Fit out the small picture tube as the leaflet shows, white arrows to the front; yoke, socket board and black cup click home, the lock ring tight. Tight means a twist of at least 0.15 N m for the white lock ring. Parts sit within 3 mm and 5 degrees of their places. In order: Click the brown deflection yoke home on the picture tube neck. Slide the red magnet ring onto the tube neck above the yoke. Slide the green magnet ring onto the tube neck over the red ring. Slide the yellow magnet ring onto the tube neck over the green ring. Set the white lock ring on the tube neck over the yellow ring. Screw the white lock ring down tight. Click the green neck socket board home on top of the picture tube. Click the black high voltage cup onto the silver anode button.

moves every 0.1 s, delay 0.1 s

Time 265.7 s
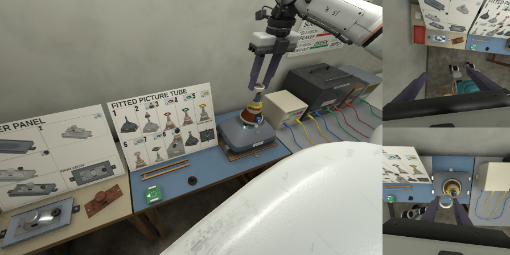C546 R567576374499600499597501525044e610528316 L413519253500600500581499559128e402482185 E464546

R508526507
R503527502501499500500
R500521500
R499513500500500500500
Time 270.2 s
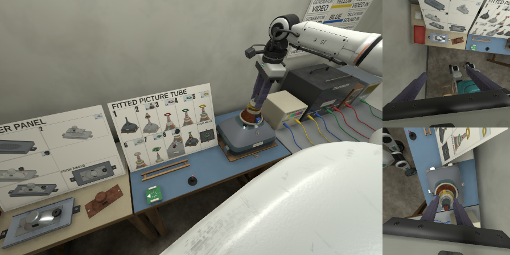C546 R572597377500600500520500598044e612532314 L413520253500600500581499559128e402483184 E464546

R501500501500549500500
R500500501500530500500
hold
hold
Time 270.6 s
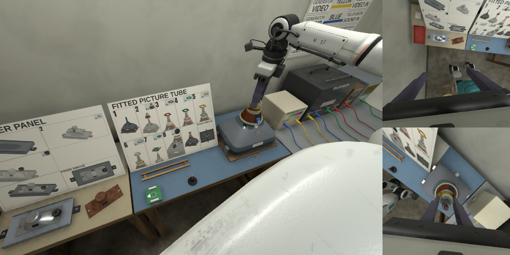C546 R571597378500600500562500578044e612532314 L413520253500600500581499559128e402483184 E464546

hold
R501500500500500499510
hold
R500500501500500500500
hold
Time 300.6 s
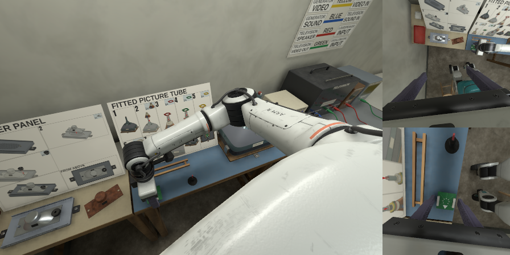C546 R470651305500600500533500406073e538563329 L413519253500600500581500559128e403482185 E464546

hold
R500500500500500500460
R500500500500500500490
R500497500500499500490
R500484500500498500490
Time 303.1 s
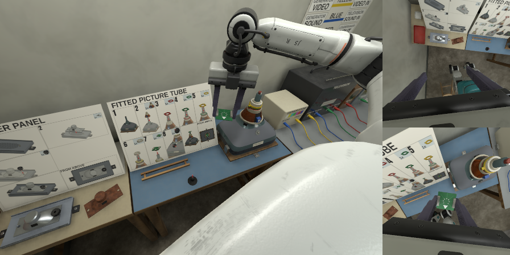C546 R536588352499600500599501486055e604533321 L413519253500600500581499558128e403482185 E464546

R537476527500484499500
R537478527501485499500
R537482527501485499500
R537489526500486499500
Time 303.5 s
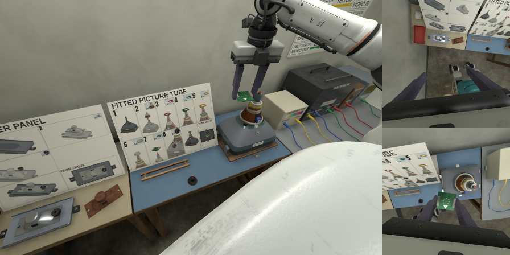C546 R555577365499600500599501513055e609531317 L413519253500600500581499559128e403482185 E464546

R535495525500487499500
R531502522501488499500
R525508518501490499500
R514510511501494499500
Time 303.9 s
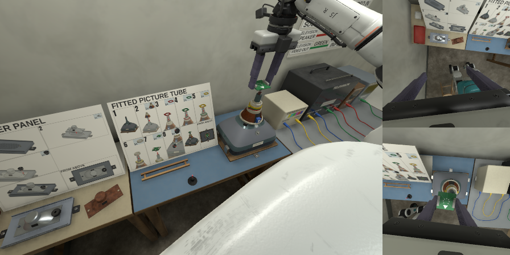C546 R570576376499600499595501532055e609532317 L413519253500600500581499559128e403482184 E464546

R504510504
R500506500
hold
R500500500
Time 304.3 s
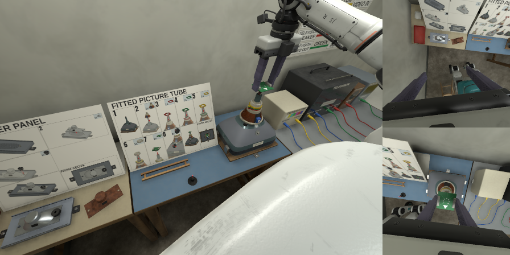C546 R572579377500600500594500535055e610532316 L413519253500600500581499559128e403482184 E464546

hold
hold
R499503500500501500500
R499507500
R500508500
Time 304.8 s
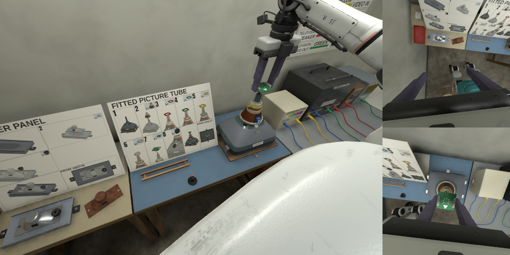C546 R572580377500600500594500534055e610532316 L413519253500600500581500559128e403482185 E464546

R500507500
R500506500
R500506500
R500504500
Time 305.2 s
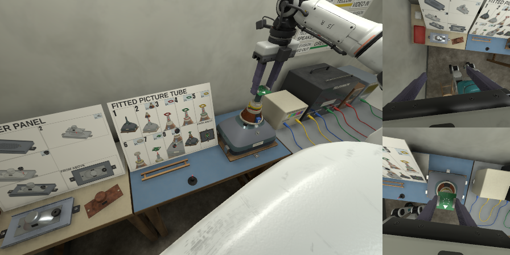C546 R572583377500600500594500534055e611533316 L413519253500600500581500559128e403482185 E464546

hold
hold
R500505500
R500507500
R500510500
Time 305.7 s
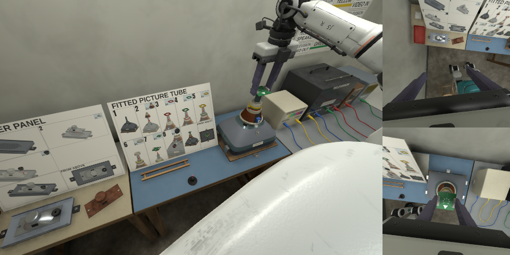C546 R572584378500600501594500534055e611533316 L413519253500600500581499559128e403482185 E464546

R500513500
hold
R501512500
R501508500
R501503500
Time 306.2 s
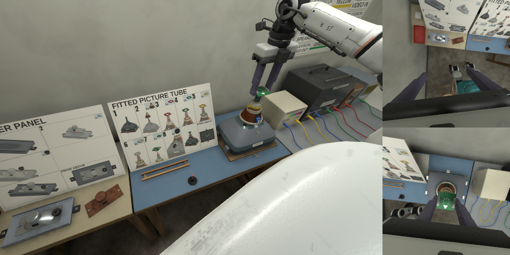C546 R572584378500600501594500534055e611533316 L413520253500600501581499559128e403482185 E464546

R501499500
R500496500
hold
R500495500
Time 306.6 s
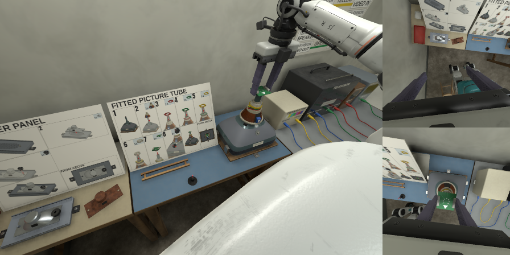C546 R571584377499600500594501534055e611533315 L413519253500600500581500559128e402482184 E464546

hold
hold
R500495500500500498517
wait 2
R500499499500500499500
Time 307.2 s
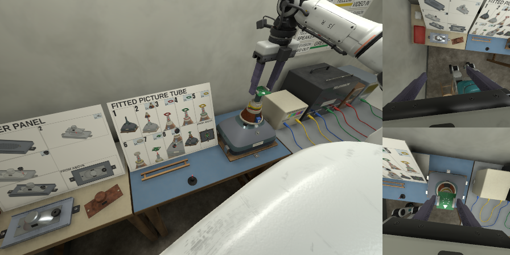C546 R571582378499600500594500534072e610533316 L413519253500600500581500558128e403482185 E464546

hold
hold
hold
hold
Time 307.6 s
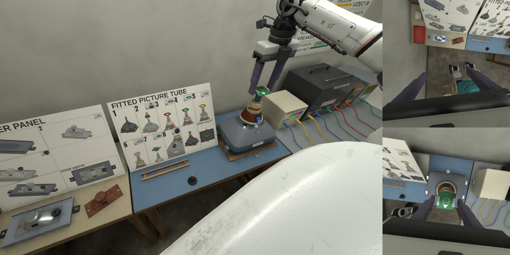C546 R571583378500600500594500534072e610533316 L413519253500600500581500559128e402482184 E464546

R499485499500500499468
R496473496
R482479484
R469494472
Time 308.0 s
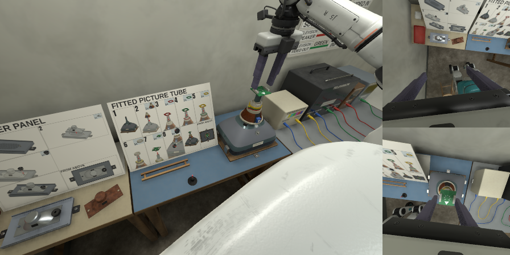C546 R570575376500600500594500534047e609532317 L413519253500600500581500559128e403482185 E464546

R465508469
R465518469
R466525470499500501500e500500498
R467528471
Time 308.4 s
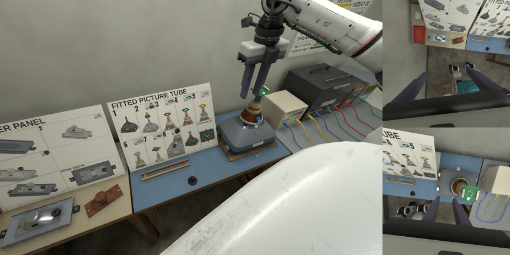C546 R552582361501600501594499534040e610533316 L413519253500600500581500558128e403482185 E464546

R468529471
R468530471
R468530472
R468530472
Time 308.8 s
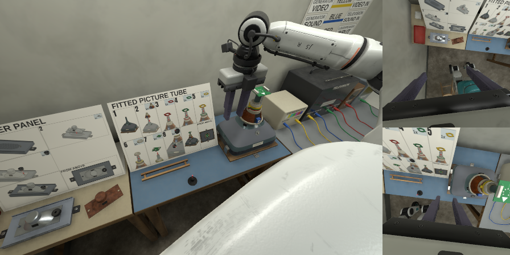C546 R540593350501600500594499534040e608534318 L413520253500600500581500559128e402482184 E464546

R468529472
R468528472e482504514
R468528472e478504515
R468528472e476507515
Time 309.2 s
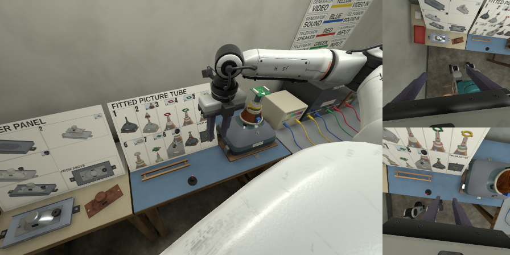C546 R526606337501600500594499534040e600536324 L413520253500600500581500559128e402482184 E464546

R468529472500500501500e472510515
R469530473e470513514
R472534476e470515512
R477538480
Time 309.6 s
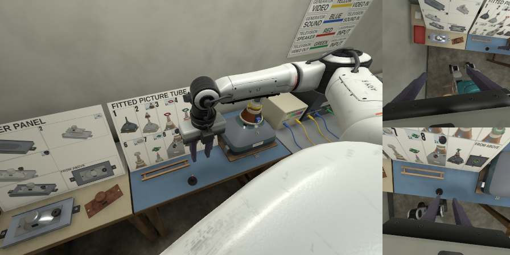C546 R510622324501600500594499534040e583542332 L413519253500600500581500559128e403482185 E464546

R487538488
R495535495
R499525499
R500514500
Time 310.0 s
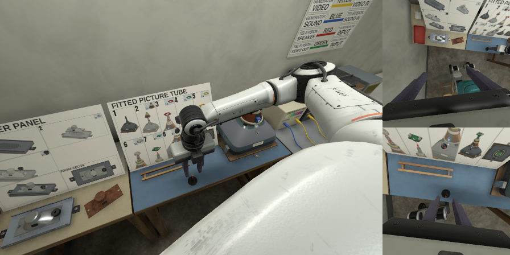C546 R507636320501600500594499534040e577549333 L413519253500600500581500559128e403482185 E464546

R500505501
R500501501
hold
hold
hold
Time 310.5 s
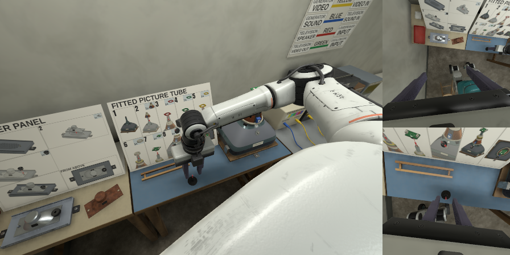C546 R507638320501600500594499534040e577549333 L413519253500600500581500558128e403482185 E464546

R500511500
R501522500
R501525500
R500522500
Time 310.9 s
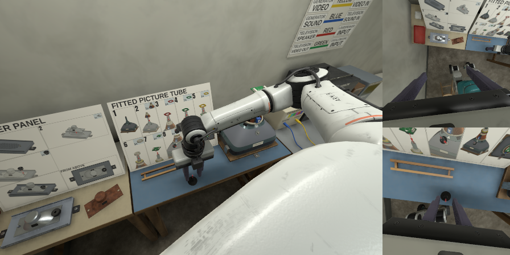C546 R507644320501600500594499534040e577552333 L413519253500600500581500559128e403482185 E464546

R499516500
R500509500
R500504500500500501500
hold
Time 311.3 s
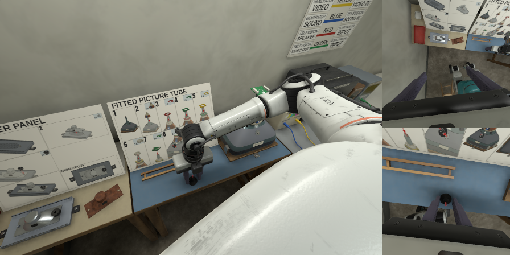C546 R507650320501600500594500534040e575555332 L413519253500600500581500559128e403482185 E464546

hold
hold
R500500500500500500460
hold
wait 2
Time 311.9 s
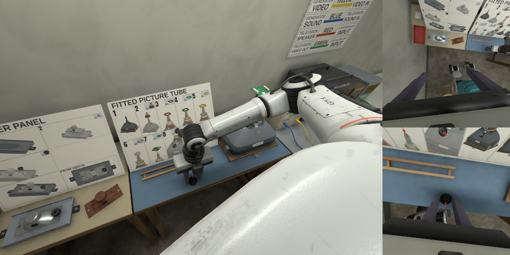C546 R507651320500600500594500534024e576555332 L413519253500600500581500559128e403482185 E464546

hold
hold
R500491500
R500475500
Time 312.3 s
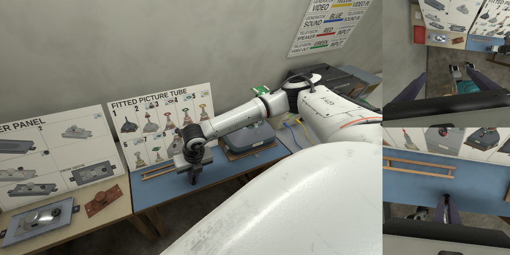C546 R507650320500600500594500534011e576555332 L413519253500600500581500559128e403482185 E464546

R504462502
R512456505501500500500e519476499
R523460509502500500500
R537471514503499501500
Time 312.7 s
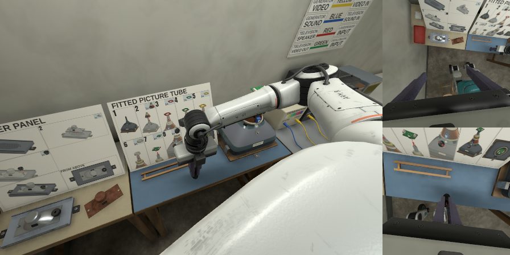C546 R511633322499600502594500534010e585545331 L413519253500600500581499559128e403482185 E464546

R546479518504499501500
R549483519505500501500
R548484519506500501500
R548484519507500502500
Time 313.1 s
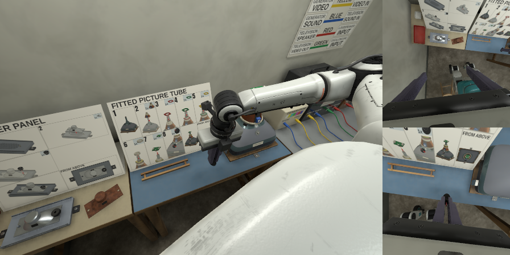C546 R531623330496600508594500535010e609539317 L413519253500600500581499558128e403482185 E464546

R548485520510500503500
R548487520513500504500
R545489519516500505500
R541490517517500506500e529490432
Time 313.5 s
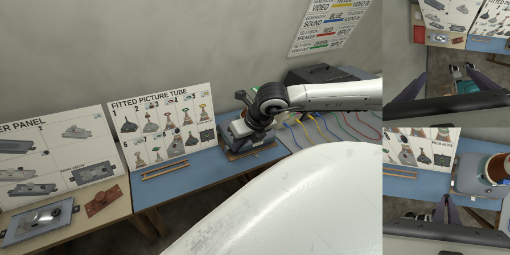C546 R552617339490596525594500535010e628533291 L413519253501600500581499559128e402482185 E464546

R538491516517500506500e522492432
R537492516518500507500e512492436
R533494517518500507500e506495444
R528496518518501506500e502503456
